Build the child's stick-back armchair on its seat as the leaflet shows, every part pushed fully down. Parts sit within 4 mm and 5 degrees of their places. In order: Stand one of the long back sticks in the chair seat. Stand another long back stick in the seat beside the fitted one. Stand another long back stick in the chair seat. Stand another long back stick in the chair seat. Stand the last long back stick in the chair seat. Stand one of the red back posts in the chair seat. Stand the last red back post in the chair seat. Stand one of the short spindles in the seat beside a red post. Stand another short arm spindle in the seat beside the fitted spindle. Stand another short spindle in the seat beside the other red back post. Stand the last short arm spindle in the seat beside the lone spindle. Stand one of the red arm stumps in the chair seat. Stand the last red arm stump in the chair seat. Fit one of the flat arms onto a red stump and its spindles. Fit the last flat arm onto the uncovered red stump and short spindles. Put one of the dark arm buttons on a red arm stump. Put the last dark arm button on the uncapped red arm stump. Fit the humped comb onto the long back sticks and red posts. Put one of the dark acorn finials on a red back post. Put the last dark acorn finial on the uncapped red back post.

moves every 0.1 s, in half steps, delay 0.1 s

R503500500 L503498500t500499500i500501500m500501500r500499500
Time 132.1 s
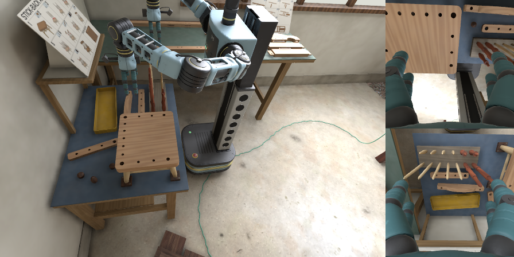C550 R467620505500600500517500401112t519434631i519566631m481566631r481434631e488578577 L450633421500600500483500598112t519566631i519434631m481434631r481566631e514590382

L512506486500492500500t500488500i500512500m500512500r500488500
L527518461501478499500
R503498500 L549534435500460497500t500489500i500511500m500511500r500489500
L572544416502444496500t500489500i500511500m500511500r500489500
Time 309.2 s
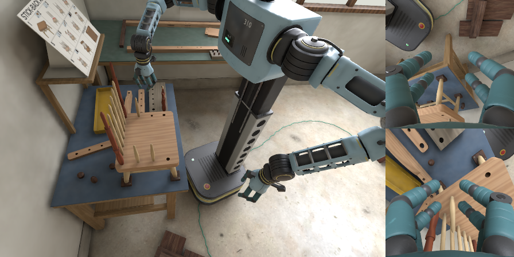C550 R460657448499600500589500454026t519479631i519521631m481521631r481479631e483574516 L574680324481598507465500406049t519533631i519467631m481467631r481533631e634568319

R537560619500478500500
R534562619500478500500
R533564617501476499500
R533566617501476499500
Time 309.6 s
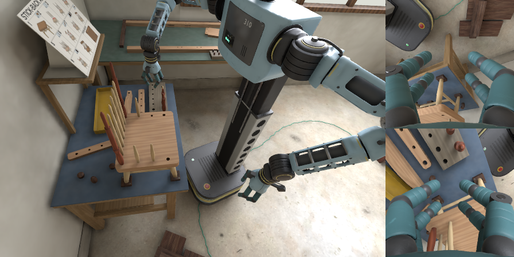C550 R466667467499600499594500465026t519479631i519521631m481521631r481479631e493573528 L574680324481598507465500406049t519533631i519467631m481467631r481533631e634568319

R530566617500476500500
R527568617500478500500
R524568617500478500500
R521566614501478501500
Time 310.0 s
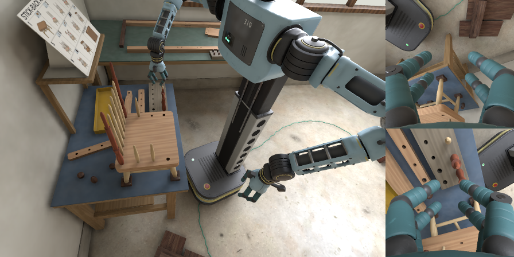C550 R471678486500600499598500478026t519479631i519521631m481521631r481479631e501571534 L574680324481598507465500406049t519533631i519467631m481467631r481533631e634568319

R519564608501480501500
R514560580
R510554551
R505536526
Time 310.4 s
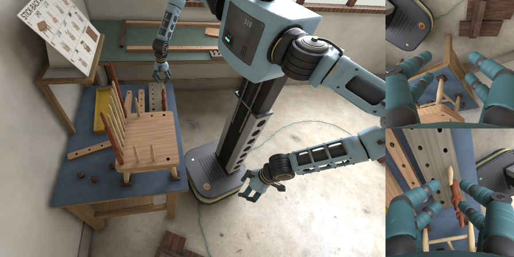C550 R474689503500600500599500489026t519479631i519521631m481521631r481479631e503571536 L574680324481598507465500406049t519533631i519467631m481467631r481533631e634568319

R503518509
hold
hold
hold
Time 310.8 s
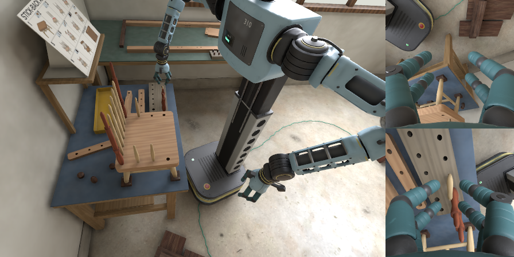C550 R474694506500600500600500490026t519479631i519521631m481521631r481479631e502573534 L574680324481598507465500406049t519533631i519467631m481467631r481533631e634568319

R501500501500498500500
hold
R500510500
R500528500
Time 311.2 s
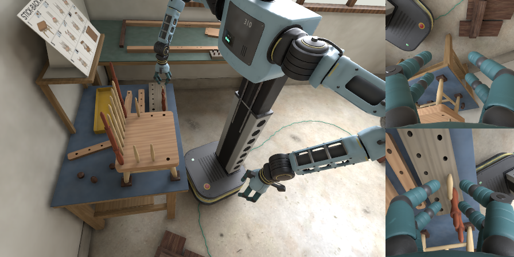C550 R474694506500600500600500491026t519479631i519521631m481521631r481479631e502573534 L574680324481598507465500406049t519533631i519467631m481467631r481533631e634568319

R500544500
R501552501
R501542501e475524476
R503526500
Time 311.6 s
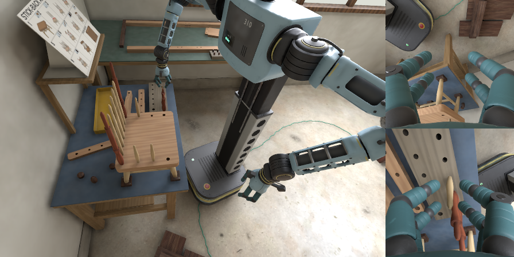C550 R474701506500600500600500491026t519479631i519521631m481521631r481479631e499577532 L574680324481598507465500406049t519533631i519467631m481467631r481533631e634568319

hold
hold
Rt500506500i500495500m500494500r500504500
hold
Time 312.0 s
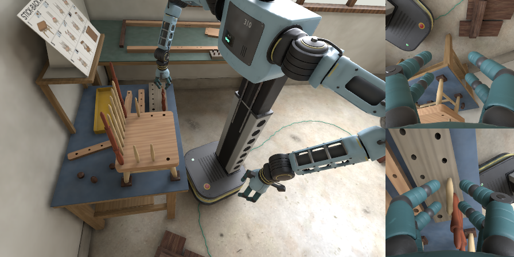C550 R475703506500600500600500491026t519479631i519521631m481521631r481479631e497579530 L574680324481598507465500406049t519533631i519467631m481467631r481533631e634568319

Rt500506500m500494500r500504500
Rt500506500i500495500m500494500r500504500
Rt500506500i500495500m500494500r500504500
Rt500506500m500494500r500504500
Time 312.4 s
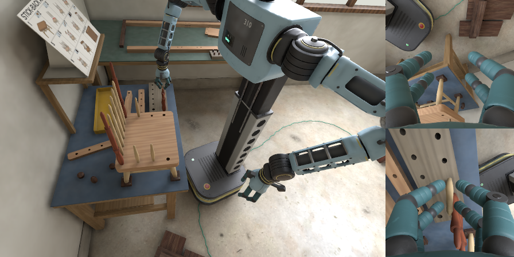C550 R475703506500600500600500491012t519488631i519515631m481513631r481484631e497579530 L574680324481598507465500406049t519533631i519467631m481467631r481533631e634568319

Rt500506499i500495500m500494499r500504500
Rt500506499i500495500m500494499r500504500
Rt500504500i500495500m500499500r500499500
Ri500495500
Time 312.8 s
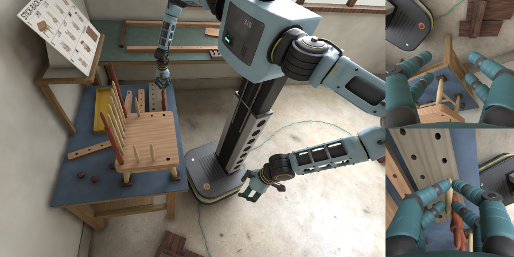C550 R475703506500600500600500491000t519495631i519510631m481509632r481486631e497579530 L574680324481598507465500406049t519533631i519467631m481467631r481533631e634568319

Ri500495500
Rt500503498i500495498m500493497r500507498
hold
Rt500504498i500495497m500493497r500508498
Rr500507498
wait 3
R500474500t500503499
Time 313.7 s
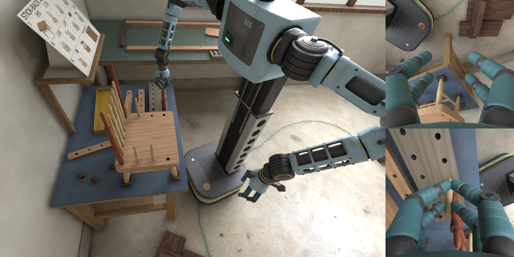C550 R475703506500600500600500491000t519496631i519508631m481508631r481486631e497579530 L574680324481598507465500406049t519533631i519467631m481467631r481533631e634568319

R500446500i500496498
R493418498500502500500
R486402494500506500500
R472390482500512500500
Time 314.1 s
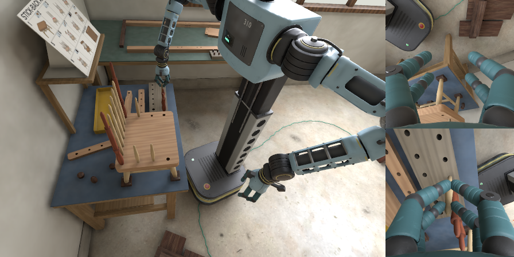C550 R474696506500600500600500491000t519496631i519508631m481508631r481486631e500575533 L574680324481598507465500406049t519533631i519467631m481467631r481533631e634568319

R462382465500518500500t500502499
R455382446500520500500
R457384428499522499500
R466392411499522499500
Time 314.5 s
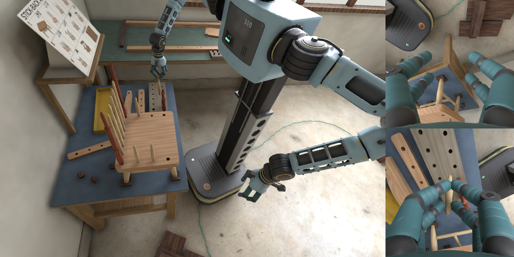C550 R469678502499600500598501482000t519496631i519508631m481508631r481486631e507567538 L574680324481598507465500406049t519533631i519467631m481467631r481533631e634568319

R474398399499522499500
R486410388500522500500i500496498
R491420379500522500500
R500432371500522500500
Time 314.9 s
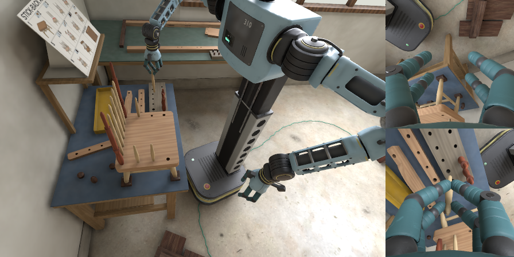C550 R464661487500600500596500470000t519496631i519508631m481508631r481486631e506567537 L574680324481598507465500406049t519533631i519467631m481467631r481533631e634568319

R506442366499522499500
R513454362499522499500e420518435
R516464359500522500500e416518425
R519474359500522500500e414514411
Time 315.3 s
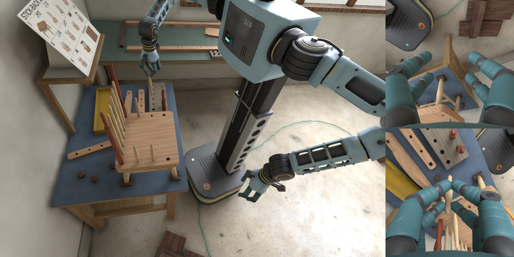C550 R464651465500600500591500459000t519496631i519508631m481508631r481486631e495570530 L574680324481598507465500406049t519533631i519467631m481467631r481533631e634568319

R522484359499522501500t500502499e420522400
R525496365497520500500e430522398
R523508378497518500500
R519524414497514500500
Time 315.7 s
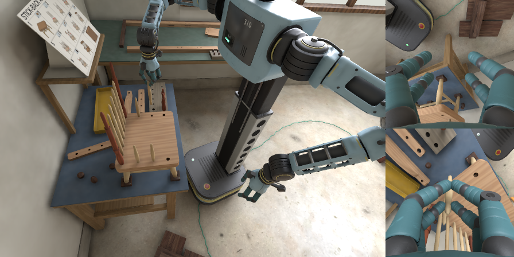C550 R467648442500600501585501448000t519496631i519508631m481508631r481486631e481573514 L574680324481598507465500406049t519533631i519467631m481467631r481533631e634568319

R513536452
R506532483
Ri500497498
hold
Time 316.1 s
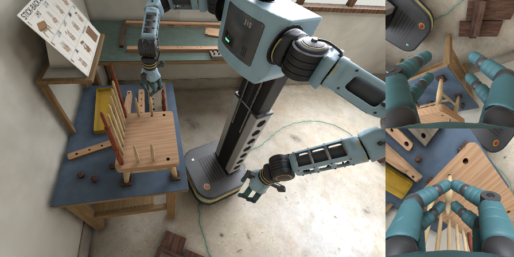C550 R470653430500600500582500442000t519496631i519508631m481508631r481486631e477577504 L574680323481598507465500406049t519533631i519467631m481467631r481533631e634568319

Rt500501499
hold
hold
R500502503
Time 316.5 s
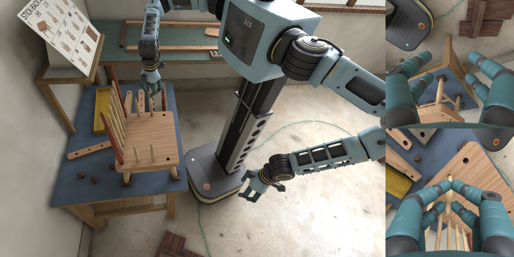C550 R470653430500600500582500442000t519495630i519509630m481508631r481486631e477577504 L574680324481598507465500406049t519533631i519467631m481467631r481533631e634568319

R498504504t500502499
R498506504
R498506504
Ri500496499
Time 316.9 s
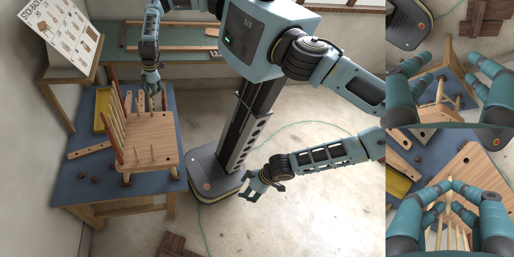C550 R469654431500600500582500442000t519495630i519509630m481508631r481486631e477577504 L574680324481598507465500406049t519533631i519467631m481467631r481533631e634568319

R500504503
R501504501
R501506501
hold
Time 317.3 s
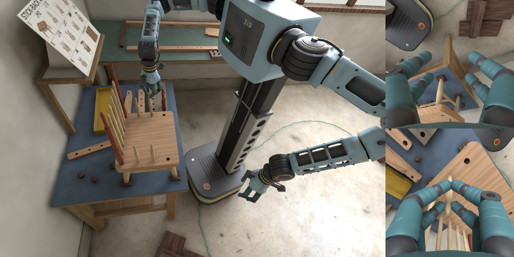C550 R469655431500600500582500442000t519495630i519508630m481508631r481486631e477578504 L574680324481598507465500406049t519533631i519467631m481467631r481533631e634568319

R501504501
R501504501
R501506501
hold
